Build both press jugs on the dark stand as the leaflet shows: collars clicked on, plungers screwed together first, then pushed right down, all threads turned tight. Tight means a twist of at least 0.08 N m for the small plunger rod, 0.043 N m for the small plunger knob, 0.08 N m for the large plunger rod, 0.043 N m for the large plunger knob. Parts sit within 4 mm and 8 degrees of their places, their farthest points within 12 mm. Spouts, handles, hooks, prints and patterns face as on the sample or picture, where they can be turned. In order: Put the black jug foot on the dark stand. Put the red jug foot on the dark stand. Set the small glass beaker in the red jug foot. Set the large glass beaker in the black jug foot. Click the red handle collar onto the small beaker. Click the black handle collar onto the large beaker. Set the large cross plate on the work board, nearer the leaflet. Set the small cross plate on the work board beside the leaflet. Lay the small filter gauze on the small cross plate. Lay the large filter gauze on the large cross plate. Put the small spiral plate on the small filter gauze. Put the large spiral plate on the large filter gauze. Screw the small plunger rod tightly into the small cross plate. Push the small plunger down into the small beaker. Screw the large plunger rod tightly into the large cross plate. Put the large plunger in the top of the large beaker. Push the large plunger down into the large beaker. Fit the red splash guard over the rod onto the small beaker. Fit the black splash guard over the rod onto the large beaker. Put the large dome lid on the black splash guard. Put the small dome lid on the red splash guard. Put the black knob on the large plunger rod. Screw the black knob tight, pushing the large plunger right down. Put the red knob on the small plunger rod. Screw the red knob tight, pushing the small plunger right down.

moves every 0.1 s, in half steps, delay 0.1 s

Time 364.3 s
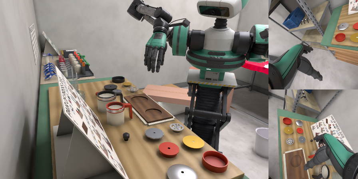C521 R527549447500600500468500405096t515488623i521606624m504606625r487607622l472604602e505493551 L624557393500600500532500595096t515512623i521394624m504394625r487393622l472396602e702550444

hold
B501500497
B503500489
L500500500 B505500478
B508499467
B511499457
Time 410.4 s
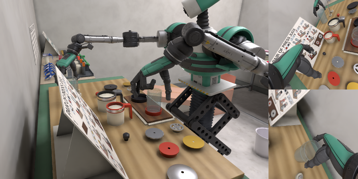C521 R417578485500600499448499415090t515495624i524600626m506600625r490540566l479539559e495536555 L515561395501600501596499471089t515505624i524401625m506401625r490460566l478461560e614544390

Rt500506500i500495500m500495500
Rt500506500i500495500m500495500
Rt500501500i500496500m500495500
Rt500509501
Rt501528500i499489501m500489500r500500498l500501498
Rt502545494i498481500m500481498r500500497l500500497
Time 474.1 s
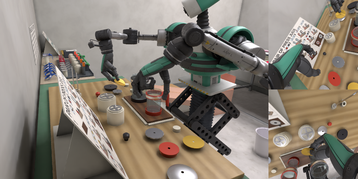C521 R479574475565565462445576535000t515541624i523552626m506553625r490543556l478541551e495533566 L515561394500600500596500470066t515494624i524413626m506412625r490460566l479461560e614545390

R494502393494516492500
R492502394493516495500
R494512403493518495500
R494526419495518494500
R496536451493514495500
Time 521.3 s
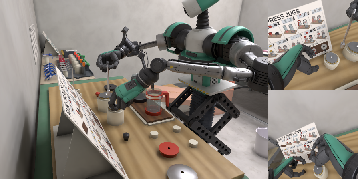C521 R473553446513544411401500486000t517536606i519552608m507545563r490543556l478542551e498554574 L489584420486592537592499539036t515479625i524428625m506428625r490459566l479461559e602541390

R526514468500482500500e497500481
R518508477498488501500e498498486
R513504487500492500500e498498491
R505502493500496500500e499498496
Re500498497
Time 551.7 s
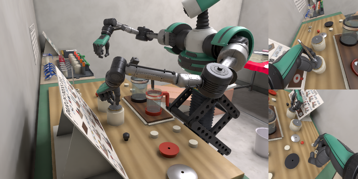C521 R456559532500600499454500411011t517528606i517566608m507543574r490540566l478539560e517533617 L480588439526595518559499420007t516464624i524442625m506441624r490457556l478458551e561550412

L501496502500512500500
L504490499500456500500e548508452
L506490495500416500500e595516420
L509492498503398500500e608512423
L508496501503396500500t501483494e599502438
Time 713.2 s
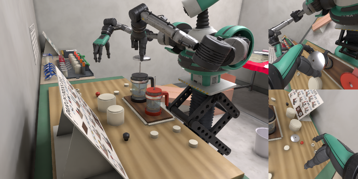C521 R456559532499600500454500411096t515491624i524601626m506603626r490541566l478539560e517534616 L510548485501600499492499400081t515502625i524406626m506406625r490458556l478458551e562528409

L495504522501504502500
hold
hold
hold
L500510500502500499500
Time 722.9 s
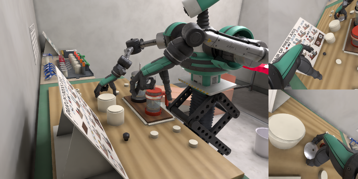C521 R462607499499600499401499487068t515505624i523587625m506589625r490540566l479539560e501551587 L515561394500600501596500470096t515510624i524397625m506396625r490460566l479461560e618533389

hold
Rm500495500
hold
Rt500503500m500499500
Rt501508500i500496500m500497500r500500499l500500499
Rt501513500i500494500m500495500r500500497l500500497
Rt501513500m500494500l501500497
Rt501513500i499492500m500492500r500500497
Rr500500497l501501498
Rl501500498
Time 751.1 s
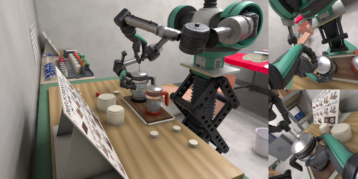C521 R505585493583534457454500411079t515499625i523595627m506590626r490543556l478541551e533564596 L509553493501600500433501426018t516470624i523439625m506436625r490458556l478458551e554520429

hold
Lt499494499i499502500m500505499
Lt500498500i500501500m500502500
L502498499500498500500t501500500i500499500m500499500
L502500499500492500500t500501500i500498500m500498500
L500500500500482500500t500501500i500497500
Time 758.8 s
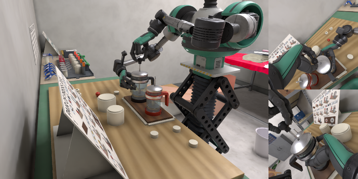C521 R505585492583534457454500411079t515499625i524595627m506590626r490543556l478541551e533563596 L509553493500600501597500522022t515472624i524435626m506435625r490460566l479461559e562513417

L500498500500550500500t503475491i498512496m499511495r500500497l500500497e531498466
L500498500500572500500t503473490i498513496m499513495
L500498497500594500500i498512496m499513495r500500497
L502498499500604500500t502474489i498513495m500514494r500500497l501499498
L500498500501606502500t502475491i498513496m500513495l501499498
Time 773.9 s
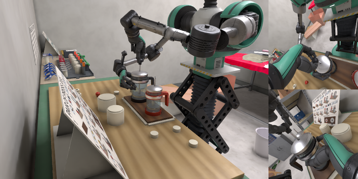C521 R505585492583534457454500411079t515499625i523596627m507591626r490543556l478541551e533563596 L508554492501600500456501410018t515470624i524435625m506437625r490459557l479459552e560520420

L502500499500546500500t501487496l500499499
L502500499498518501500t501485496i499508498m500507498r499499499
L502500499498504501500t501483495m500507497r500498499
Lt501484495
L500500500t501487496i499507498m500506498
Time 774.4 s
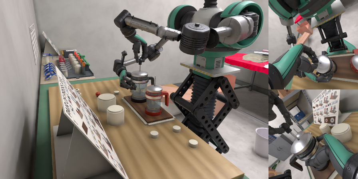C521 R505585492583534457454500411079t515500625i523596627m507591626r490543556l478541551e533563596 L509554492501600500433500426018t515469624i524436625m506437625r490457556l478458551e554520429

Lt500495499i499503499m500502499r500501500
L500500500500498500500t500501500i500499500m500499500
L500500500500492500500t500501500m500499500
L500500500500486500500t500502500i500498500m500498500
L500500500500468500500t500502500i500498500m500498500e517500473
L500498500500446500500t500504500i500495500m500495500r500500501l500500501
L503498500500422500500t500504500i500496500m500495500r500500503l500501501
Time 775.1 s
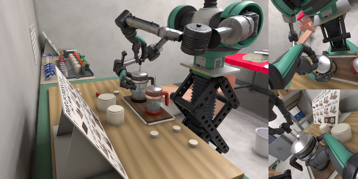C521 R505585492583534457454500411079t515500625i523596627m507591626r490543556l478541551e533563596 L508554492501600500443500418023t515472624i524433625m506435625r490458556l478458551e556520426

L503498500500404500500i500498500r500501504l501502505e556498430
L501498502501394502500r500501507l500501503
L500498500501390502500l501501505
L498498501501394502500r500500504l501501504
L498498501501398502500r500500502l501501504
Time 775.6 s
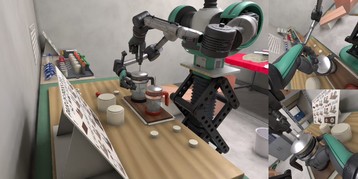C521 R505585492583534457454500411079t515499625i523596627m507591626r490543556l478541551e533564596 L509554492501600500525499403031t514476624i524430625m506430625r490460563l478460555e570519410

L500498503500398500500r500500502l500500502e512490490
L500498500500394500500l500500501
L500498500501390502500
L500500500501390502500
L498500501500402500500
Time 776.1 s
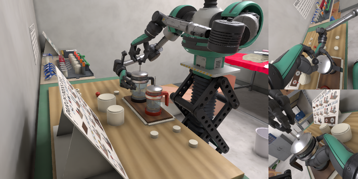C521 R505585492583534457454500411079t515499625i523596627m507591626r490543556l478541551e533563596 L508554492500600501594500465031t514476624i524430625m506430625r490459566l479461559e571515408

L498500501500418500500e449484551
L500500500499446498500
L502500499497476500500
hold
hold
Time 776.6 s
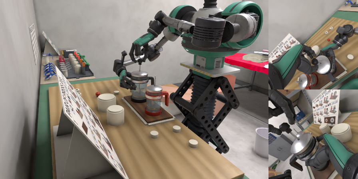C521 R505585492583534457454500411079t515500625i523596627m507591626r490543556l478541551e533564596 L508554492499600501597500525031t514476624i524430625m506430625r490459566l479461559e562513417

hold
Lt501496500i500504500m500505500
hold
L500500500502508499500i500505500m500505500
L500500500500518500500t500496500i500504500m500504500
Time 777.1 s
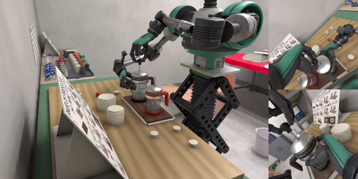C521 R505585492583534457454500411079t515500625i523596627m507591626r490543556l478541551e533563596 L508554492499600500597500524024t515473624i524433625m506434625r490459566l479461559e562513417

L500498500500536500500t500501500i499500500m499500500
L500498500500558500500t501486496i499506498m500507497r500500499l500500499
L500498500500582500500t503471489i498513495m499513493r500500497l501500497e547502456
L500500500500600500500t504466485i498516494m499516492
L499498498500606500500t503469487i498514495r500500497
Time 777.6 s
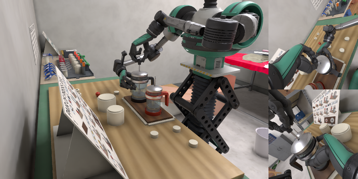C521 R505585492583534457454500411079t515500625i523596627m507591626r490543556l478541551e533564596 L508554493501600500596499473017t516469623i524438624m506436624r490459564l479461557e569514410

L500498500502606499500t502471488i498514495m500516493r500500497l501500497
L500498500503604500500t502473489m501515494
L500498500503604500500t501477491i498511496m501513495r500500497
L500500500500606500500t501480493i498509497m500511496r500500497l500500498
L501500502500608500500t500482494i498508498m499510496
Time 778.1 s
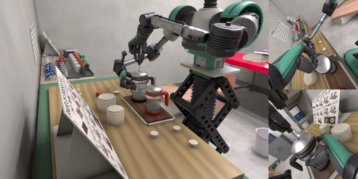C521 R505585492583534457454500411079t514500625i523596627m507591626r490543556l478541551e533564596 L509554492501600500533499406017t516469623i524438624m507436625r490460560l480461554e572518408

L500500500500610500500t500484495i499507498r500499497l500499498e444506560
L500500500500610500500t500486496m500509497
L500500500500596500500t500487496i499506498l500499499
L500500500500576500500m500508497r499499499l500499499
L500500497500546500500
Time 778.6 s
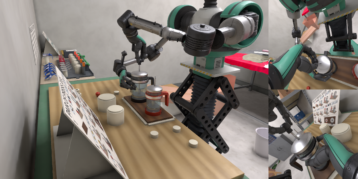C521 R505585492583534457454500411079t515500625i523596627m507591626r490543556l478541551e533563596 L508554492501600500444501417018t516470624i524438624m506436625r490459557l479460551e558520424

hold
L502500499498504501500t500485496m500509497r500498499l500499500
hold
Lt500487496i499505499m500508497
Rt503550493i502488502m498481498 Lt500494499i500502500m500503499r500501500
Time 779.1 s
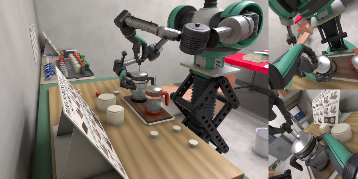C521 R505585492583534457454500411079t515500625i523596627m507591626r490543556l478541551e533563596 L508554492500600500433500426018t515470624i524438624m506436625r490457556l478458551e554520428

L500500500499498498500t500501500i500499500m499500500l500501500
L500500500500492500500m500499500
L500500500500486500500t500501500i500498500m500498500e507496486
L500500500500468500500t500502500i500497500m500498500
L500500500500446500500t500504500i500496500m500496500
L501498502500422500500
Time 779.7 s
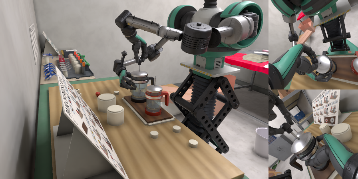C521 R505585493583534457454500411079t515500625i524596627m506591626r490543556l478541551e533564596 L508554492501600500443500418023t515472624i524435625m506434625r490458556l478459551e556519426

L503498500500404500500i500497500m500497500r500501504l501501503e557500431
L503498500501394502500
L500498500501392502500t500501500i500498501r500501507l501501506
L498498501501394502500
L498498501501398502500r500501504
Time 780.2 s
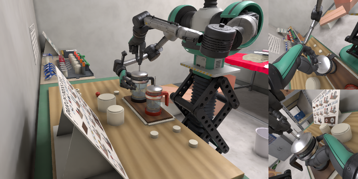C521 R505585492583534457454500411079t515500625i524596627m506591626r490543556l478541551e533563596 L508554492501600500525499403030t515476624i524431625m506430626r490459561l479461554e570519410

L500500503501398502500r500500502l500500502e516488484
L500500500502394499500r500500502l500500502
L500500500502390499500
Rt501550492 L498498501500390500500
L498500501498400501500
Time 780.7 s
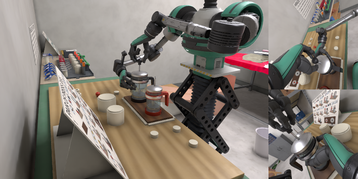C521 R505585492583534457454500411079t515500625i524596627m506591626r490543556l478541551e533564596 L508554492501600501594499465031t515476624i524430626m506430626r490460565l479461559e571515408

L500500500498418501500e450486550
L500500500498446501500
L500500500499476498500
L502500499499494498500
hold
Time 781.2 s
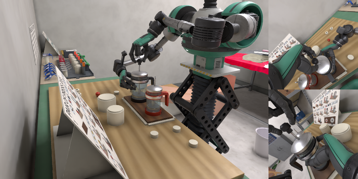C521 R505585492583534457454500411079t515500625i524596627m506591626r490543556l478541551e533564596 L508554493499600501597500525031t515476624i524430626m506430626r490460566l479461559e561513417

hold
hold
Lt500497500i500505500m500504500
L500500500500502500500t500496500i500506500m500505500
L500498500500508500500i500506500m500505500
L500498500500518500500t500496501m500504500
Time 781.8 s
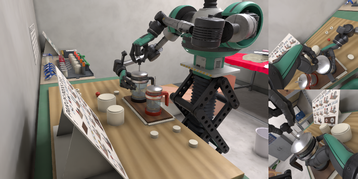C521 R505585492583534457454500411079t515500625i524596627m506591626r490543556l478541551e533564596 L508554492500600500597500524024t515474624i524435626m506434626r490460566l479461559e561513417

L500498500500536500500t500496500
L500498500500558500500t501490497i499507498m500505498r500500499e538500461
L500500500500582500500t502480493i498512496m500509496r500500497l500500497
L502500499500600500500t501482494l501500497
L502498499500606500500t501484495i498511497r500500497
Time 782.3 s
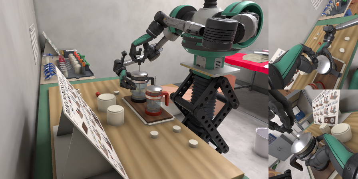C521 R505585492583534457454500411079t515500625i524596627m506591626r490543556l478541551e533563596 L508554493501600500596499473018t515470624i524437625m506438625r490460564l478461558e568513410

L500498500502606499500t501487496i498510497r500500497l501499498
L498498501503604500500t501488497i499508498m500506498l501499498
L500500500503604500500t501490498i499507498m500504499r500500497l500500498
L502500499500606500500t501491498i499506498l500500498
L503500500500608500500t501493498m500503499r500499497l500500498
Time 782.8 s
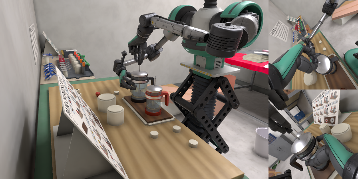C521 R505585492583534457454500411079t515500625i524596627m506591626r490543556l478541551e533563596 L508554492501600500524499403019t515471624i524438626m506438625r490460559l479460554e569519410

L500500500500610500500t501495499i499504499m500502499l500499498e441504560
L498500501500610500500t501496499m500501499l500499499
L500500500500596500500i499503499r499499501l500499501
L500500500500576500500t500495499m500501500
L500500500500546500500t500493499i499504499m500502500l500500501
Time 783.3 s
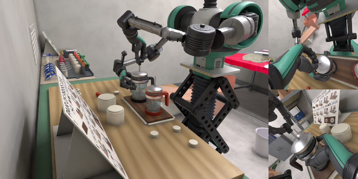C521 R505585492583534457454500411079t515500625i524596627m506591626r490543556l478541551e533564596 L508554492501600500444501417020t515472624i524438626m506437625r490458558l478459553e557520424

L500500500498518501500t500491498i499506499m500503499r500500499
L500500497498504501500t501491498r500499498l500500499
Lt501493499i499505499
L500500500t501495499i499504499m500502500
Ri500489501m499480498 Lt500498500i500502500m500501500r500500501
L500500500500498500500t500500499i500499500m500499500r500501501l500500501
L500500500500492500500t500501500i500499500
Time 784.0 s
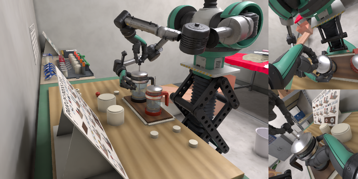C521 R505585492583534457454500411079t515500625i523596627m506591626r490543556l478541551e533564596 L508554492500600500433500426020t515472625i524438626m507437626r490457557l478459552e554519429

L500500500500486500500t500501500i500498500m500498500
L501500502500468500500t500502500i500497500m500497500e517498473
L501500502500446500500t500504500i500495500m500495500
L503498500500422500500t500505500i500493500m500494500r500500502l501502503
L503498500500404500500t500502500i500495499m500496500l501501503
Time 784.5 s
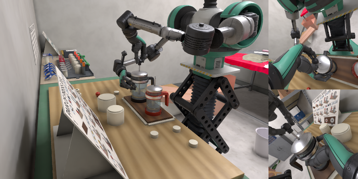C521 R505585492583534457454500411079t515500625i523596627m506591626r490543556l478541551e533564596 L508555492501600499452500412026t515475625i524434626m507434625r490458558l478459553e558520423

L500498500500394500500r500503504l500500503e561492433
L500498500501390502500t500499500r500502504l500500503
L500498503501394502500l500500502
L500500503501398502500i500501500r500500502
L498498501501398502500r500500502l501500501e514488486
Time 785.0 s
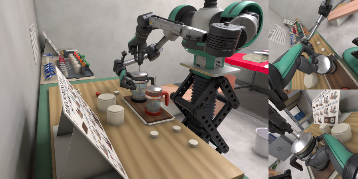C521 R505585492583534457454500411079t515500625i523596627m506591626r490543556l478541551e533563596 L508555493501600500543499410033t515477625i524429625m507430625r490461563l478460558e572517408

L500498500503394500500
L499500498502390499500r500499501
L500498500500390500500r500499501l500501501
L498500501498402501500
L498500501498418501500e450488550
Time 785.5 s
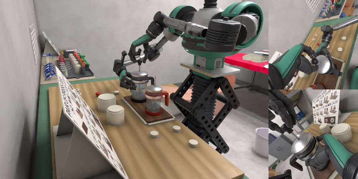C521 R505585492583534457454500411079t515500625i523596627m506591626r490543556l478541551e533564596 L508555492501600501599500484032t515477625i524430625m507430625r490460565l479460559e569514410

L500500500499446498500
L502500499499476498500
hold
hold
Lt500499500m500501500
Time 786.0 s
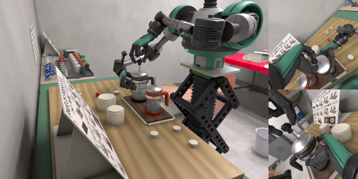C521 R505585492583534457454500411079t515500625i523596627m506591626r490543556l478541551e533564596 L508555493500600501597500525032t515477625i524430625m507430625r490460566l478461560e562513417

Lt500494500i500505500m500505500
hold
L500498500500508500500t500495500i499505500m500506500
L500498500500518500500t500496499i499502500m500503499
L500498500500536500500t502483495i499507498m499508497r500500498l501500498
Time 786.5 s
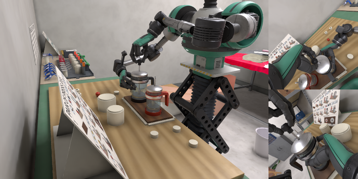C521 R505585492583534457454500411079t515500625i523596627m506591626r490543556l478541551e533563596 L508555493500600501598500521022t515472625i524435625m507435626r490460566l478461560e562513417

L500498500500558500500t503472489i498512496m499512494r500500497e536498462
L500498500500582500500t503473489m499513494l501499497
L500498500500600500500t501475491i498511496m500514494r500500497
L500498500501606502500t501478492i499511497r500500497l501500497
L500498500501606502500t500480493i499509497m500512495l500500498
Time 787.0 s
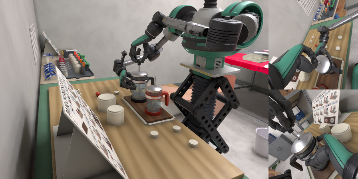C521 R505585492583534457454500411079t515500625i523596627m506591626r490543556l478541551e533564596 L508555493501600500589499455017t516469624i523437625m506435625r490460562l479460556e571514408

L500498500501604502500t500482494i499507498m499510496r500500497l500500498
L500498500502604499500t499486495i499505498m499508497l500500498
L500498500502606499500t499488497i499504499m500507498r500499497l500499498
L501500502502608499500t499489497m500508497l500499498
L501500502502610499500t499486496i499505499r500499498l500499498e441504560
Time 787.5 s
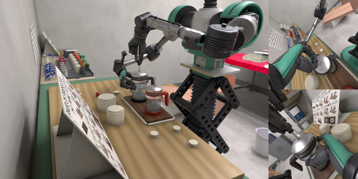C521 R505585492583534457454500411079t515500625i523596627m506591626r490543556l478541551e533564596 L508555492500600500514500401018t516469624i523437625m506435625r490460558l479460553e570519410

L500500500500610500500t499487496r500499498
L500500500500598500500l500499499
L501500502499578498500t499488497i500504499r499499499
L501500502499548498500
Lm500507497r500498499
